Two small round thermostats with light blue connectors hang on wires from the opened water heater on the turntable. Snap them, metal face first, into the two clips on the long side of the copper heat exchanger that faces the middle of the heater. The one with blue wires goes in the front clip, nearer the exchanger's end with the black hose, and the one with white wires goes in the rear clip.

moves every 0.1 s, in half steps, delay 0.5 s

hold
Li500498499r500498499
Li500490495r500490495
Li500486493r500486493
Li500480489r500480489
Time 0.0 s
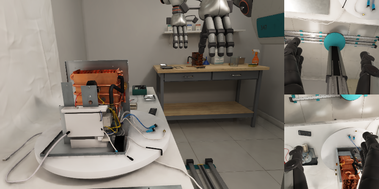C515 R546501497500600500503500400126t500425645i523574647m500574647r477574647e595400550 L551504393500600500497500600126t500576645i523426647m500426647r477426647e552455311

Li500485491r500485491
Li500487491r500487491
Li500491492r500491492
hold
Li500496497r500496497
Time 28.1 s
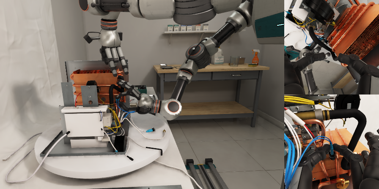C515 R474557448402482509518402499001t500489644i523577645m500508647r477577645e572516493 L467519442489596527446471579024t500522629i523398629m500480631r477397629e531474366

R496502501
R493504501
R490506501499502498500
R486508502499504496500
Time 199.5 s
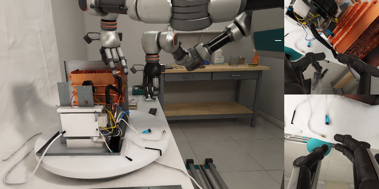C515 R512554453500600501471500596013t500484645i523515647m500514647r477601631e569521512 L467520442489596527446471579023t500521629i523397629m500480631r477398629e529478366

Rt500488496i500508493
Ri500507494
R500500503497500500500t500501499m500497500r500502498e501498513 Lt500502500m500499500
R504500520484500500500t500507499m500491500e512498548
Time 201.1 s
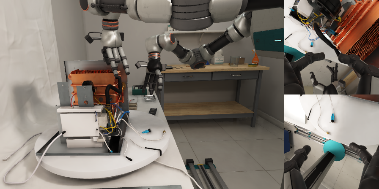C515 R515552469498589455468542585085t500443645i523603629m500546647r477600632e583523541 L470520439490597524449474582026t500523629i523397629m500479631r477398629e529478364

R499492514467498502500t500509500m500495500 L567540513488514495500
R501494513466498500500t500510500m500495500 L563552517488514495500
R498492513464498502500t500511500m500497500 L554562519488512495500
R495492510466498503500t500512500m500497500 L542574521492508497500
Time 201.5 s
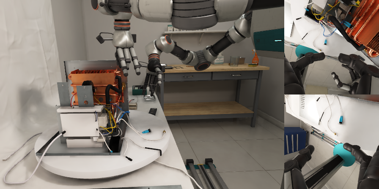C515 R516550473498575433466562570062t500452645i523603629m500532647r477600632e592526546 L483523435496599512461487591026t500523629i523397629m500479631r477398629e530478359

R495490507466498503500t500513500 L532582525
R495490504466498500500t500503499i500499500m500495499 L524586524
R497492503469498501500t500502499i500497502m500494499r500500499 L517586522500500500500
R498496501480500501500t500504499i500500499m500501500r500503497 L513588521
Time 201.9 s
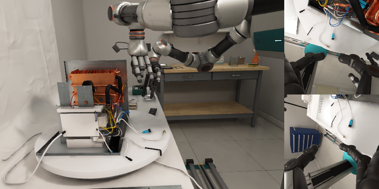C515 R515548475499555417464578552044t500462646i523603629m500524647r477600632e597529548 L498533438499600503471497596026t500523629i523397629m500479631r477398629e530482360

R498498501t500505499i500502498m500497499r500502498 L507590515
Rt500502500i500505496m500503500r500505496 L506586510
Rm500501500 L502582506
Rt500502501m500503501 L501574504
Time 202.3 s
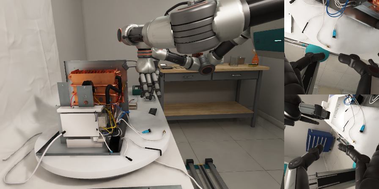C515 R514545477499535406462587532031t500473646i523602629m500521647r477600632e599533545 L504549443500600500473500596026t500523629i523397629m500479631r477398629e532491364

Rt500502500i500503497r500503497 L500570503
Rt500502500 L501564502
L501554502
Ri500503497r500503497 L500532500
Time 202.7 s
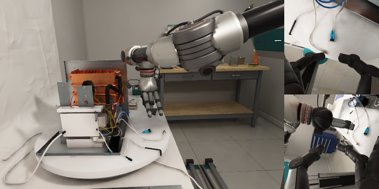C515 R514544477499526404461589525026t500475645i523599632m500519646r477599632e600534544 L506570446501600500473500596026t500523629i523397629m500479631r477398629e535500369

hold
hold
L500500500
L500502500
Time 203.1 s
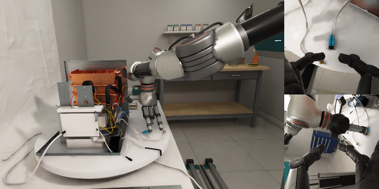C515 R514544477499526404461589525027t500476645i523601631m500521647r477601631e600534544 L506584447501600500473500596026t500523629i523397629m500479631r477398629e538507373

L502512499
L502524496
L502530496
L499528498
L500524500
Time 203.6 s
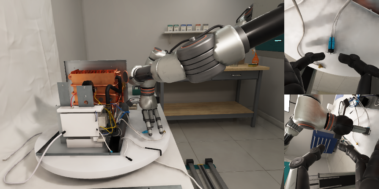C515 R514544477499526404461589525026t500477645i523600631m500521647r477600631e600534544 L506588447500600500473500596026t500523629i523397629m500479631r477398629e539509374

L501520502
L500512500
hold
Lt500496500m500503500
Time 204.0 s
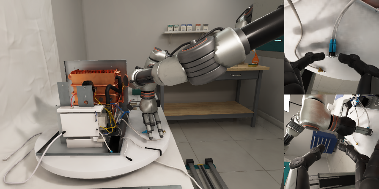C515 R514544477499526404461589525026t500477645i523600631m500521647r477600631e600534544 L506593446500600500473500596026t500523629i523397629m500479631r477398629e540511374

L500502500t500494500m500505500
hold
Lm500505500
Lt500497500m500505500
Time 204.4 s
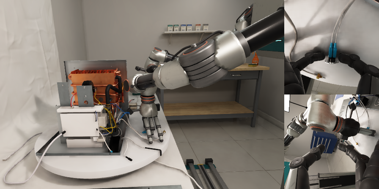C515 R514544477499526404461589525026t500477645i523600631m500521647r477600631e600534544 L506597446500600500473500596026t500523629i523397629m500479631r477398629e541513375

Lm500505500
Lt500497500m500500501
Lt500500499i500501501m500502499r500500501
Lt500499498i500504504m500505497r500504504
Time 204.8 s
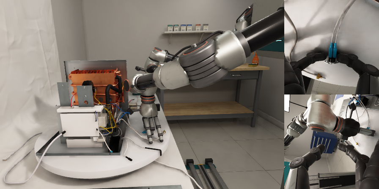C515 R514544477499526404461589525026t500477645i523600631m500521647r477600631e600534544 L506597446500600500473500596018t500519629i523397629m500483630r477398629e541513375

Lt500498498i500506505m500506497r500506505
Lt500497498i500507506m500506497r500508506
Lt500497499i500509507r500507506
Li500509507m500505498r500506505
